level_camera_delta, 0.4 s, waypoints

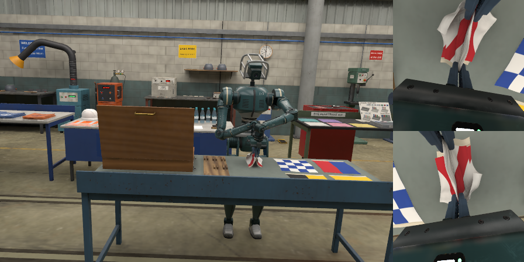R 457 589 2149, 0 99 -14, -100 0 1, 4. L 455 588 2044, 0 99 13, 100 1 -1, 5. Base. Camera 663, 1 20 98, 100 -3 0

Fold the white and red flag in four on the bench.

R490470492500472501496 L512468494501472502502 B500500500
